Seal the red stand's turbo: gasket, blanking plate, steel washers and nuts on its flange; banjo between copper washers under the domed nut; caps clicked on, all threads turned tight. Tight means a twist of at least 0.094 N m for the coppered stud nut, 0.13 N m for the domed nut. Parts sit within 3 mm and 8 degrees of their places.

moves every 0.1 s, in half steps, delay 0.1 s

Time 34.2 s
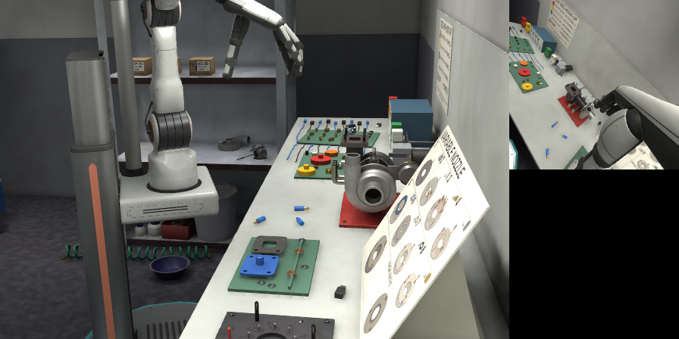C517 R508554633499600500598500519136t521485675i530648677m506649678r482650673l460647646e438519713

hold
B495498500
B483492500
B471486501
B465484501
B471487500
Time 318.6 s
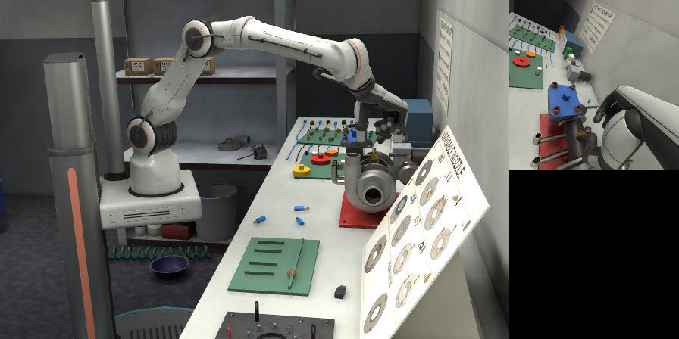C517 R582609650501600506578495563014t524542654i525591657m509562604r486558593l469557583e471537675

R441480402500512498500l501499501
R435506395500514500500l501499501
R433524395500516500500m500500501
R433532395498516500500
R435536397498516500500
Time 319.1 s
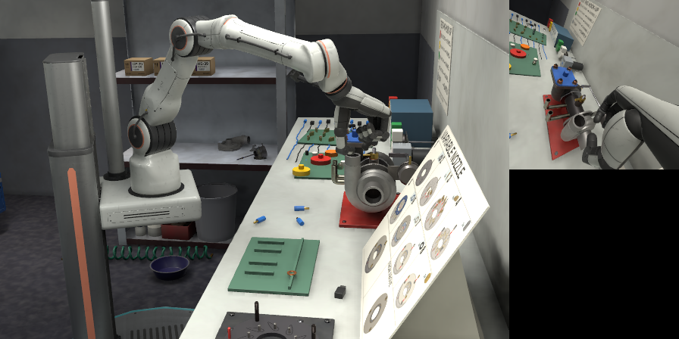C517 R565608623503600506585494552014t524542655i525591657m509562605r486557594l470555585e464535669

R435540399498518502500
R435542399498518502500
R437544401496518500500
R437546401496518500500
R437550403498518500500
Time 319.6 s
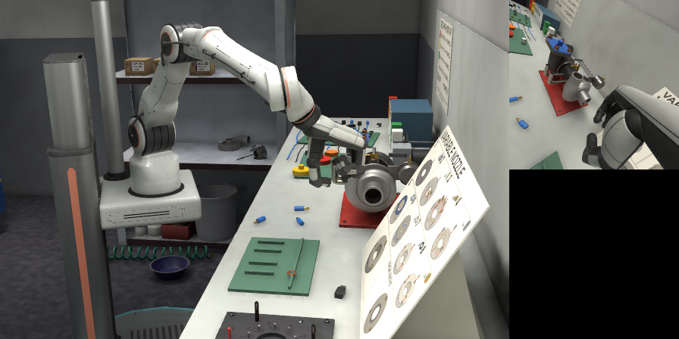C517 R546621592504600505593494536014t524542655i525591657m509562605r486557594l470555585e457539657

R439550403496518500500
R439552405496518500500
R439556405496518500500
R441558406498516500500
R445560410498514500500
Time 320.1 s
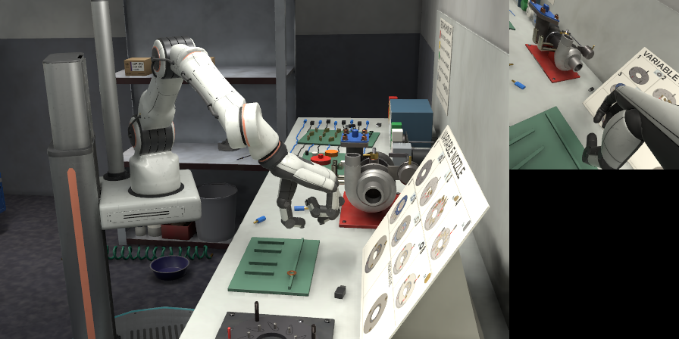C517 R530636566505600503598494520014t524542655i525591657m509562605r486557594l470555585e453548643

R449560418496512500500
R464550442496508500500
R480536468496504500500
R492520486496502500500
R498506496
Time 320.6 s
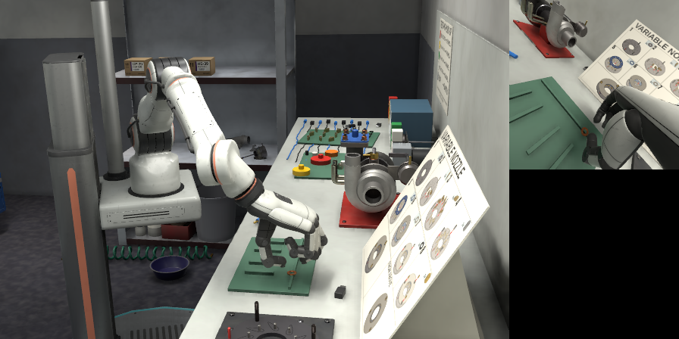C517 R521648552506600502599494514014t524542655i525591657m509562605r486557594l470555585e451557635

R500500502
hold
hold
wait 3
R502498502
hold
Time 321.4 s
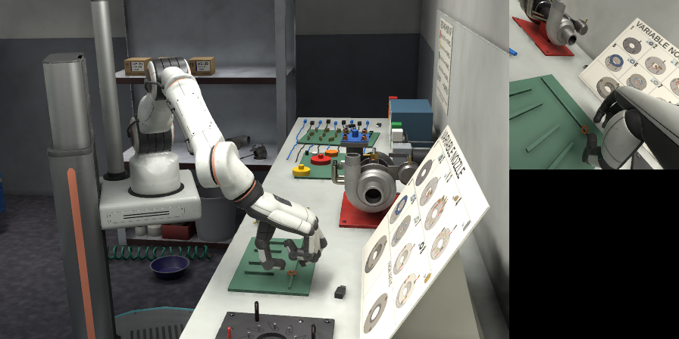C517 R521649552506600501599494513014t524542655i525591657m509562605r486557594l470555585e451557635

hold
hold
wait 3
R498512512t500502499i500499499
R496524520t500504499i500496499m500500497r500501497l500501497
R496526518t500501500i500499500m499500500r500501500l501500500
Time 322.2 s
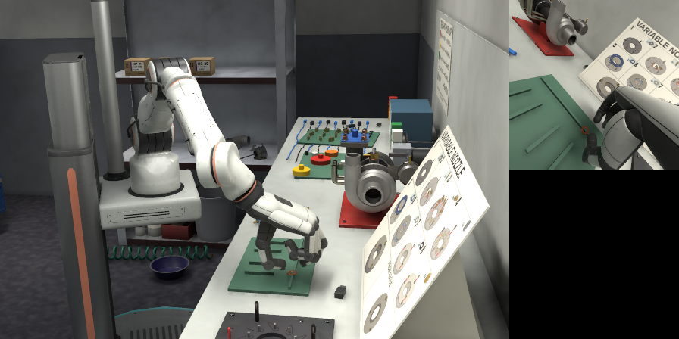C517 R521650552506600501599494513013t524542655i525591656m509562605r486557594l470555585e451557635

R498516506t500502499i500498499m500500498r500500498l500500499
R500508502t500499500i500501500m500500502r500500502l500499502
R500502502r500500501
Rt500499501
Ri500500501
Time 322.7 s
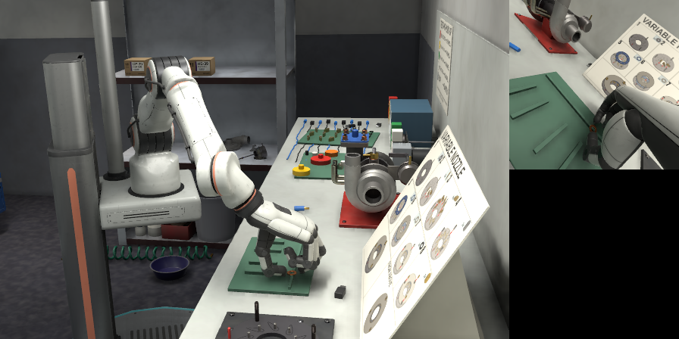C517 R521654555506600501599494514011t524544654i525590656m509562605r486557594l470555585e451556635

Rt500503500i500498500
Rt500505500i500495500
hold
Rt500503500i500495500
Rt500502500i501495500
Rt500502500i501495500
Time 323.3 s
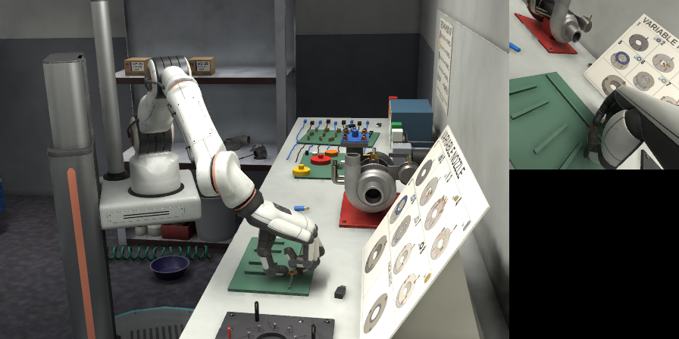C517 R521654555506600501599494514004t524548655i525586657m509562605r486557594l470555585e451556635

Rt500498500i500499500
Rt500501498i500498498m500500498r500500498l501501498
Rm500499495r500500496l501501496
R500496502t501504499i501497499r500500496
R500490502m500500495r500500496l501501496
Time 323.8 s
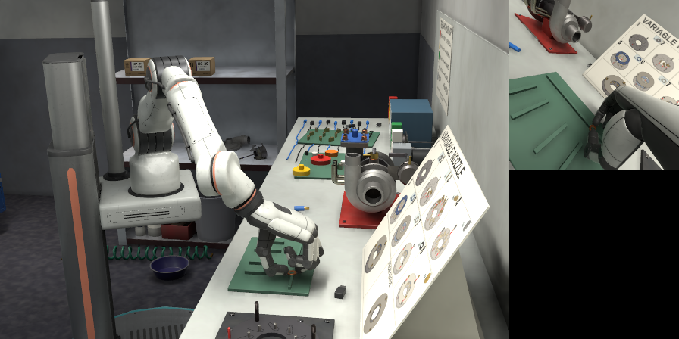C517 R521654555506600501599494514002t524548654i526583656m509561602r486557591l470556582e451556635

R500484502m500500495r500500496l501501496
R500482500t500503499i500496498r500500496
R498486500m500500496r500501496l500501497
R498488502m500501496r499501496l500501497
R500492502
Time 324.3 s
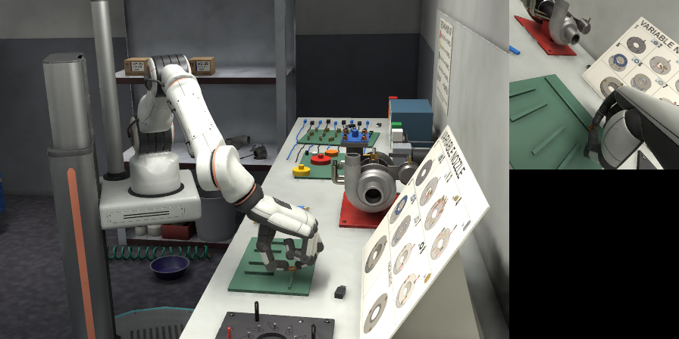C517 R521651554506600501599494514002t525549654i526583657m509561596r486557585l470557577e451556636

Rm500502498r499502498l500501498
hold
hold
R510482522
R524464542
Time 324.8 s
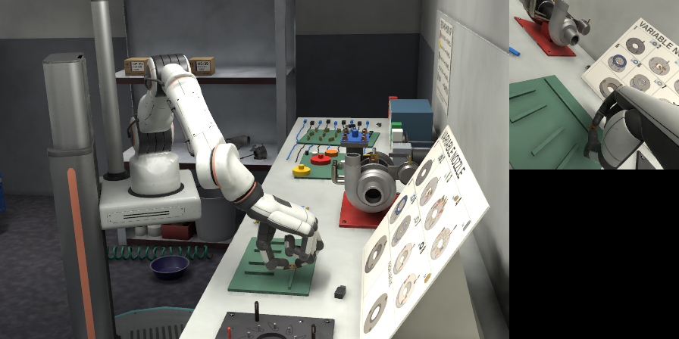C517 R522649556506600501599494513003t525549654i525583657m509563592r486559582l469559574e451554637

R541442568500496500500
R549432584500494500500
R555424594500494500500
R557424596500494500500
R559426598502492500500
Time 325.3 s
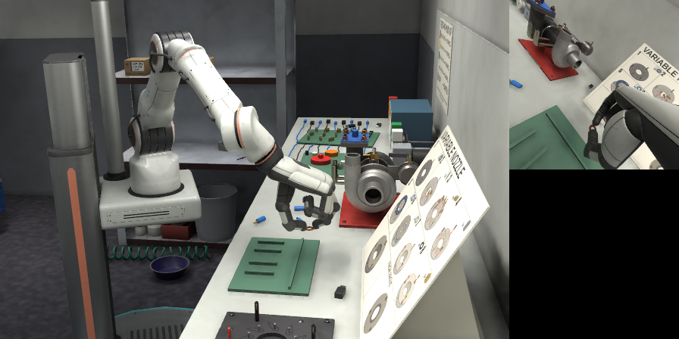C517 R534634575506600501598494517003t525549654i525583657m509563592r486559582l469559574e452542649

R559430600502492502500
R559434600502492500500
R561438601502492500500
R563442603502492500500
R563448605502492500500
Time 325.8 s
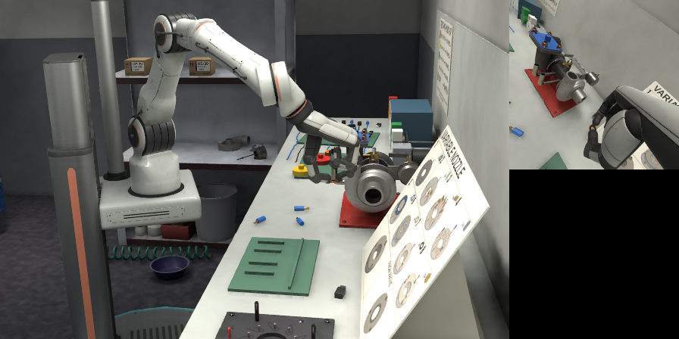C517 R550616601505600501597495524003t525549654i525583657m509563592r486560582l469559574e454532666

R563454607502494498500
R565462611502494498500
R565474611500492500500
R567484611500492500500
R567498611500494498500
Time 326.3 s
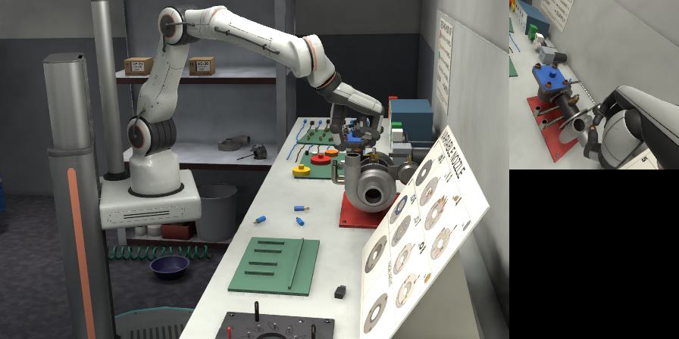C517 R568606630504600501595496530003t525549654i525583657m509563592r486560582l469559574e456528678

R561510603502496498500
R545514580
R526514548502498496500
R512508524
R504504510500500498500
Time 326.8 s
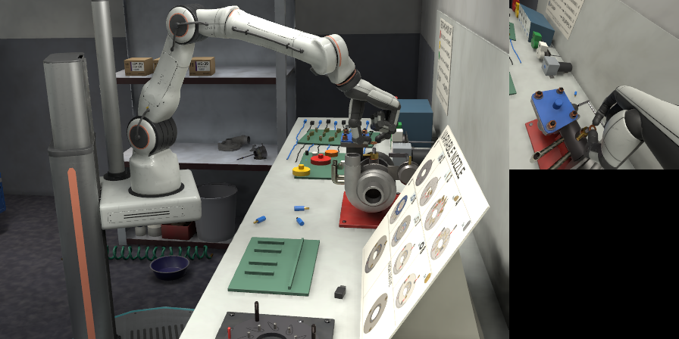C517 R582610652505600502594495533003t525549654i525583657m509563592r486560582l469559574e460528684

hold
hold
hold
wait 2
R496498498
hold
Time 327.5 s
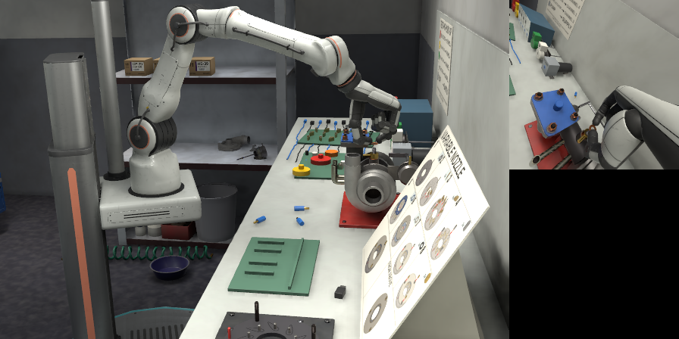C517 R582610652505600502594495533003t525549654i525583657m509563592r486560582l469559574e460528684

hold
hold
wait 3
R498502502
R498508502
R498508500
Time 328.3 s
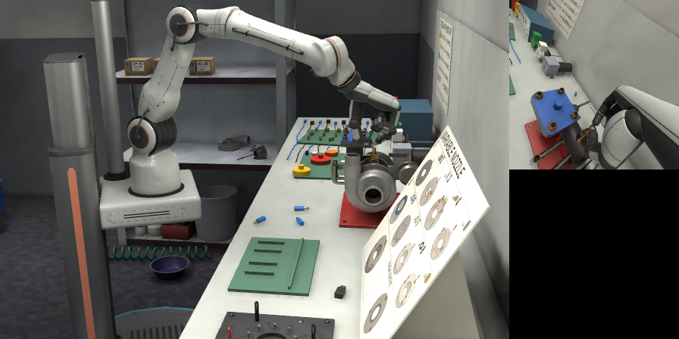C517 R582610652505600502594495533003t525549654i525583657m509563592r486560582l469559574e460528684

R500506500
R500506500
R500506500
R500506500
R498506500
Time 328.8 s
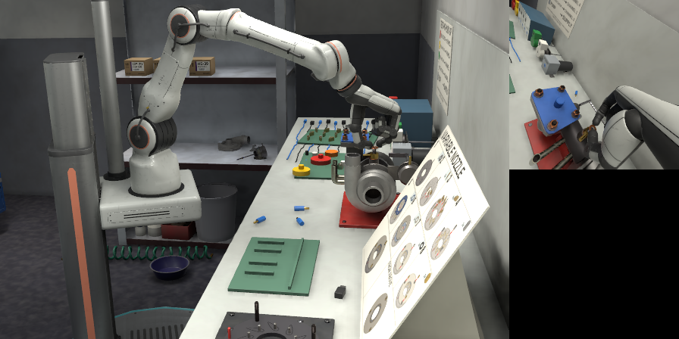C517 R582613651505600502594495533003t525549654i525583657m509563592r486560582l469559574e461529684

R496508502
R496510502
R498508500
R498506500
R498502500
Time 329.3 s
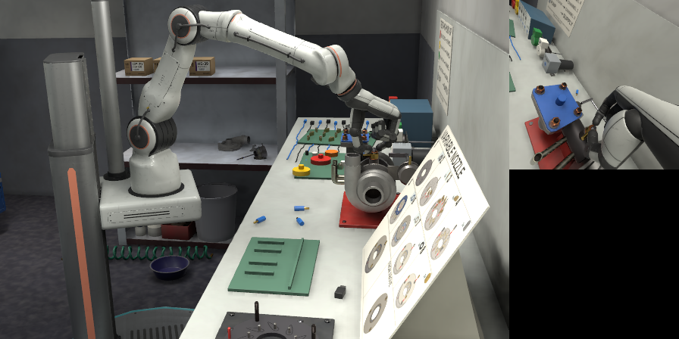C517 R582615652505600502594495533003t525549654i525583657m509563592r486560582l469559574e461529683

hold
hold
Rt500501500i501498499
Rt500499500i500499500
Ri500501500
Rt500498500i499502500
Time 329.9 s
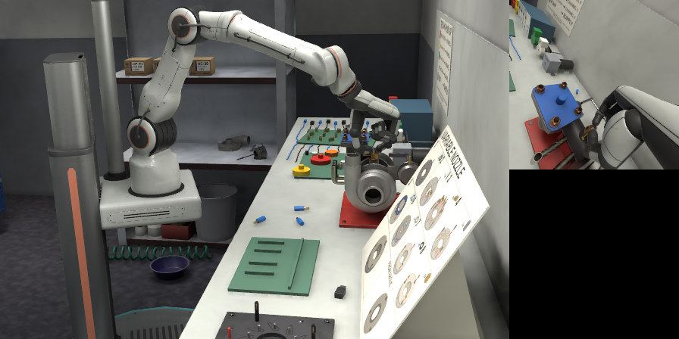C517 R582616652505600502594495533003t525549654i526583657m509563592r486560582l469559574e461529683

Rt500497500i499503500
Rt500494500i499507500m500499505r500499503l500499502
Rm500499508
Rm500499510r501496505l501497505
Rm500499507r500497505l501499504
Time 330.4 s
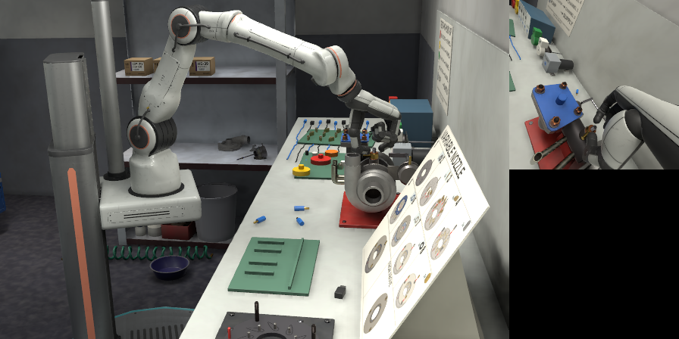C517 R582616651505600502594495533012t525543654i525590657m509562598r486558585l469558576e461529683

Rm500500503r500498505
R498492500m500500503l500500502
R498478500r500500503l500500502
R494458506r500501502l500500502
R486440516r500501502l500500502
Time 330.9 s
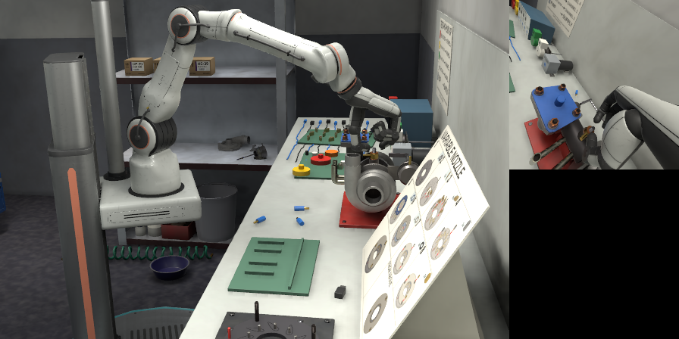C517 R582613651505600502594495533013t525542654i524591657m509561605r486555591l469556581e461529683

R478430542r500501502l500500502
R469432576
R465450604500496500500r500501501l501499501
R465474616500490500500l501499501
R469498620500478502500
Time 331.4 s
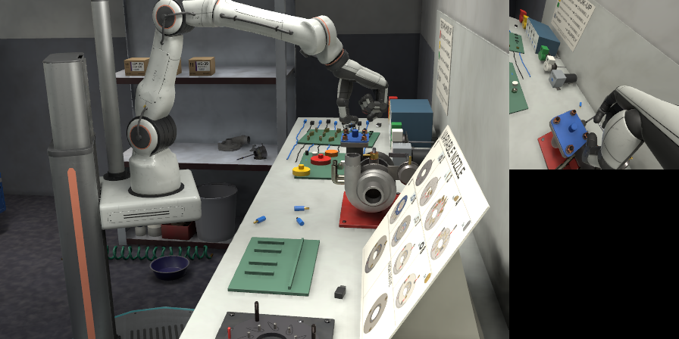C517 R576598670506600501594494535013t525542654i524591657m509561605r486557594l469556584e450523692

R475516620500460502500
R483532612502446502500
R489542604504440502500
R493548596504438502500
R497550590504438502500
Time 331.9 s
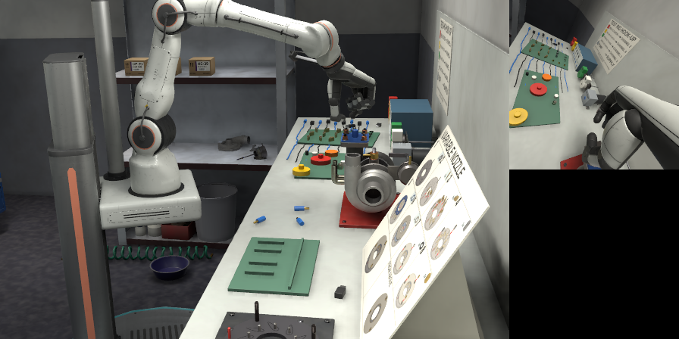C517 R571604700504600502571495571013t525542654i524591657m509561605r486557594l470556584e449522697

R499556584504438502500
R501558578504438500500
R503564574502438500500
R505566574502438502500
R507570574502438502500
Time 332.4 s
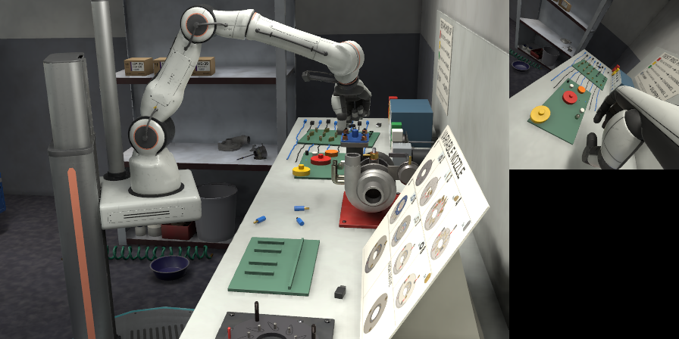C517 R571620722501600504520496598013t525542654i524591657m509561605r486557594l470556584e467529698

R509574574502440500500
R511580574502442500500
R513584574502448502500
R511574564502458502500
R506552544502472500500
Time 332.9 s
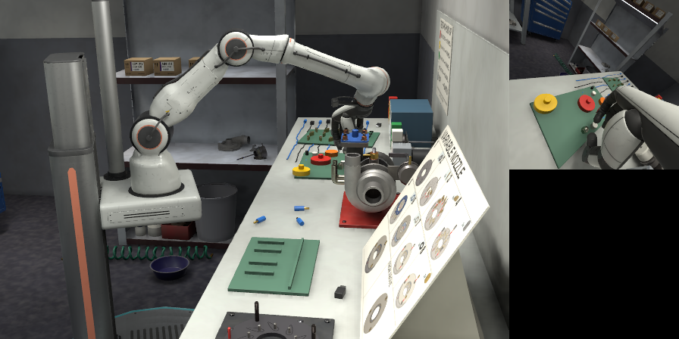C517 R574641742497600505467495594013t525542654i524591657m509562605r486557594l470556584e490547705

R502528522502486498500
R500512510502494500500
R500502502500498500500
hold
hold
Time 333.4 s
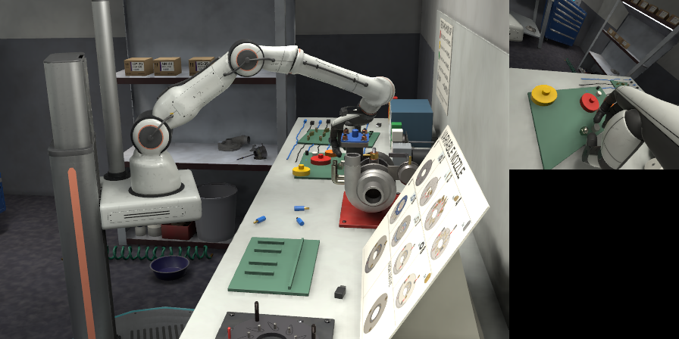C517 R575647747497600505457494590013t525542654i524591657m509562605r486557594l470556584e497555709

hold
hold
hold
R498500500
hold
R498498500
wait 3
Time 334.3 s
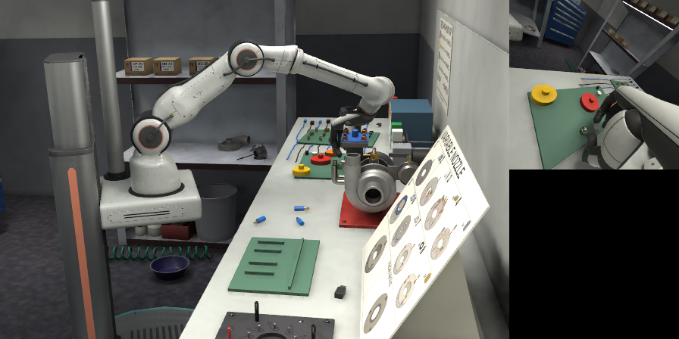C517 R575647747497600505457494590013t525542654i524591657m509562605r486557594l470556584e497555709

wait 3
R490508494
R484518490500502500500
R486528494
R492530500
R496528502
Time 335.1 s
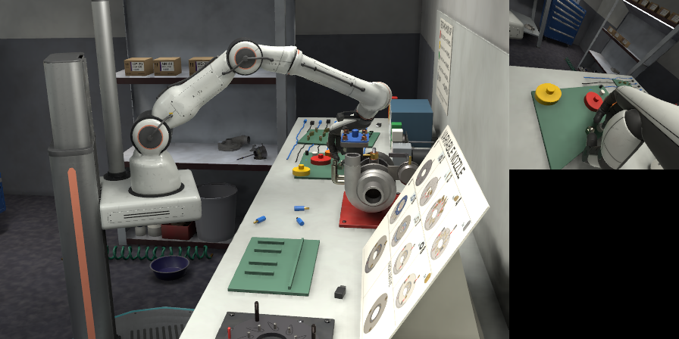C517 R572653746497600505458494590013t525542654i524591657m509562605r486557594l470556584e497554708

R498516500
R498506500
hold
hold
Rt500503501i501497500
Rt500505501i501495500
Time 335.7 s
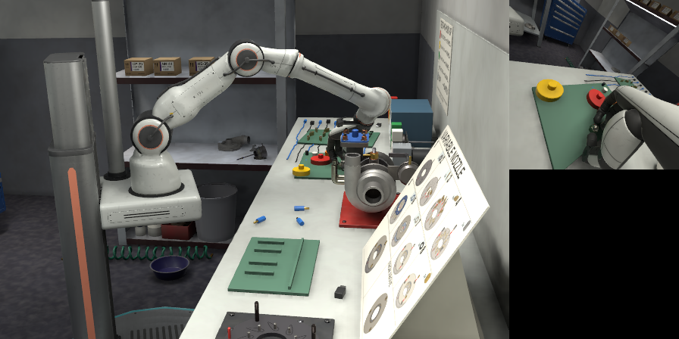C517 R572655746497600505458494590013t525542654i524591657m509562605r486557594l470556584e497555708

Rt500505500i501495500
Ri500495500
Rt500502500i500495500
Rt500502500i501495500
Rt500503500i501494500
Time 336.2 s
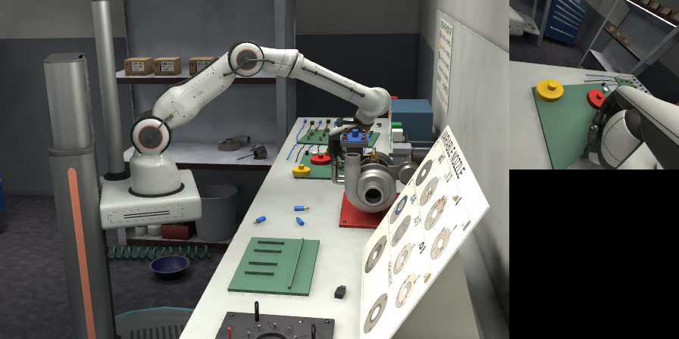C517 R572655746497600505458494590004t525547655i526583657m509562605r486557594l470556584e497555708

Rt500500499i500498499r500500499
R500500498t500503498i500497497m500500496r500500497l500500497
Rt501505497i501495496m500499495r500500496l501501496
Rr500500496
R498494500t501506498i501494498m500500495r500500496l501501496
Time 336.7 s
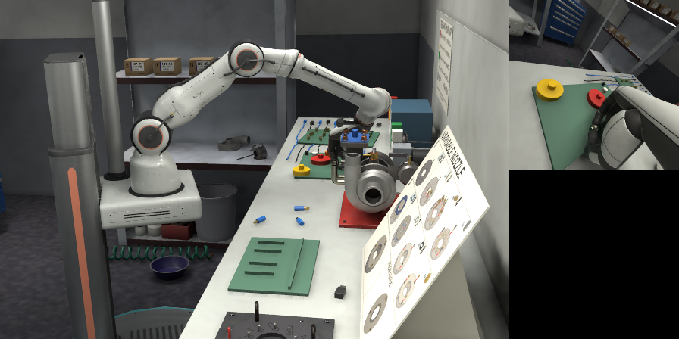C517 R572655746497600505458494590002t525548654i526581656m509561601r486557590l470556581e497555708

R498490500t500506498m500500495r500500496
R498484500m500500496r500501496l500501497
R498482498m500500496r500501496l500501497
R498484498t501506498m500500496r500501496l500501497
R498488498m500500496r499501496l500501497
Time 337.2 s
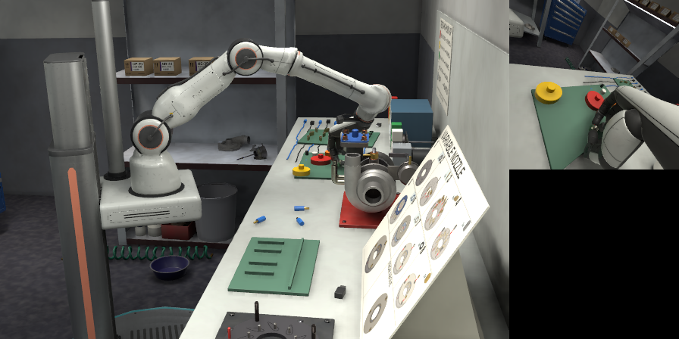C517 R572653746497600505458494590002t524548654i526581657m509561594r486558584l470558576e496554708

R498492500m500501497r499501497l500501497
hold
Rm500502498r500502498
hold
R498494498500502500500
R500474490500506500500
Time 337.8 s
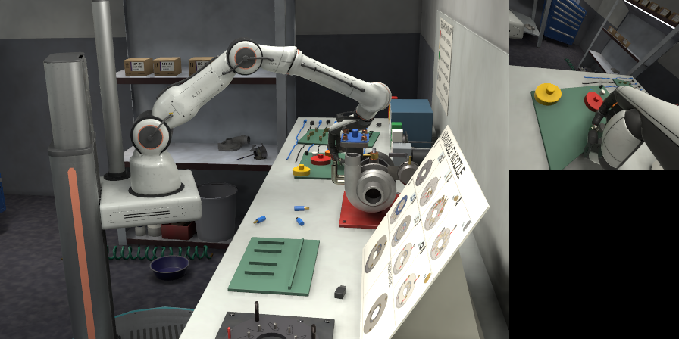C517 R572651746497600505458494590003t524548654i526581657m509563589r486560580l469559572e496554708

R502450480500510500500
R504424460500518500500
R505408438500526500500
R505402422502532500500
R507406414502536500500
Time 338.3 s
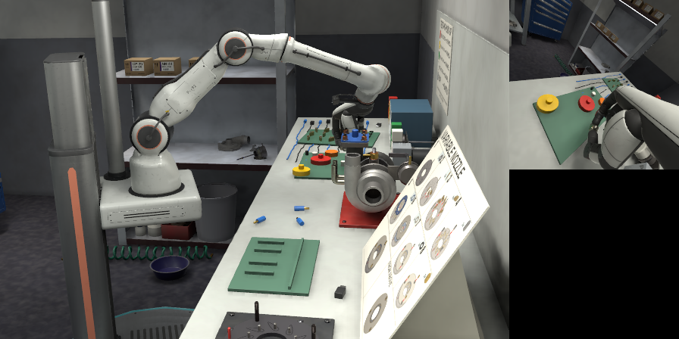C517 R574634736498600505473494596003t525548654i526581657m509563589r486560580l469559572e490546704

R509412410500538500500
R509416404498538500500
R507422400498538500500
R509428398500538500500
R511436394500538500500
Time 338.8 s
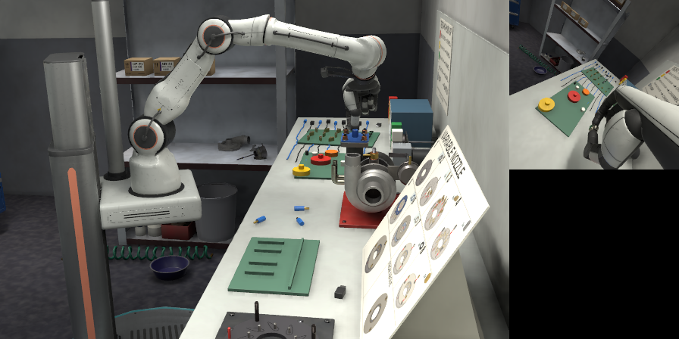C517 R576611710500600506509494599003t525548654i526581657m509563589r486560580l469559572e478537694

R511442388498536500500
R511452384498532500500
R511464382498526500500
R511486380498516500500
R511506378498508500500
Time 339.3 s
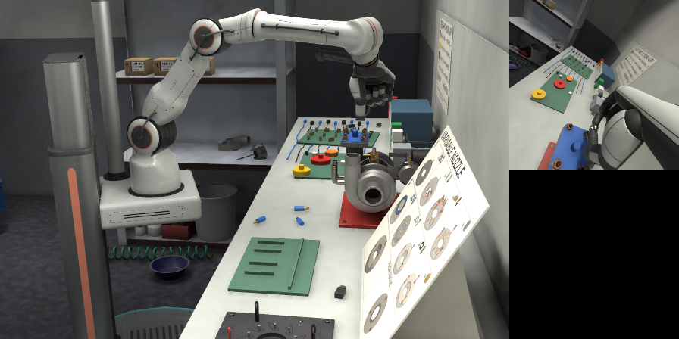C517 R580599679502600506538494592003t525548654i526581657m509563589r486560580l469559572e475536684

R511530386
R509548402
R507548432
R504538460
R500520486
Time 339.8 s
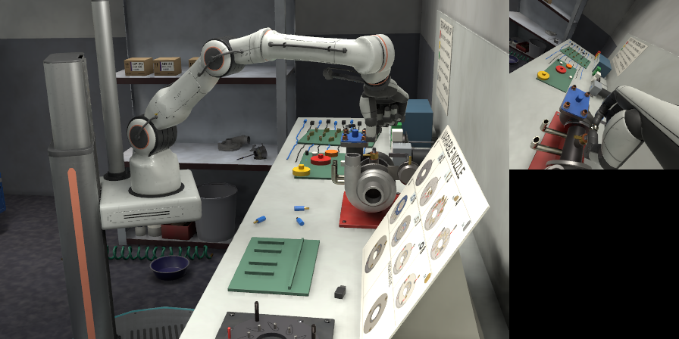C517 R582608653501600506540494591003t525548654i526581657m509563589r486560580l469559572e483549670

R498506496
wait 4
R498498502
hold
R498498504
hold
